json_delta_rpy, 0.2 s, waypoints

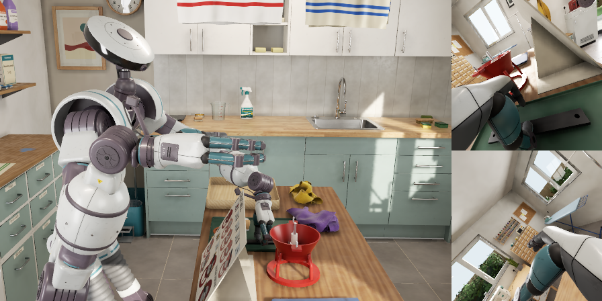R 548 -599 1394, 79 61 -6, 61 -79 3, 119, tips 21 -14 152, 30 130 154, 6 130 155. L 574 107 815, -3 -18 -98, -37 92 -16, 23, tips 24 -28 134, 25 -88 135, 9 -54 93. Base. Camera 640 -1474 1612, -13 96 -26, 99 13 1

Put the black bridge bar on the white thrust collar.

{"right": {"position": {"x": 0.4, "y": 0.2, "z": 0.0}}, "left": {"position": {"x": -2.2, "y": 4.7, "z": 9.0}, "rotation": {"roll": 0.2, "pitch": 0.4, "yaw": -1.0}, "grip": 0.21, "thumb": {"thumb_x": 0.0, "thumb_y": 2.6, "thumb_z": 1.0}, "index": {"index_x": 0.0, "index_y": -0.1, "index_z": 0.0}, "middle": {"middle_x": 0.0, "middle_y": -0.1, "middle_z": 0.2}}, "base": {"forward": 0.0, "left": -0.1, "turn_left": 0.0}}
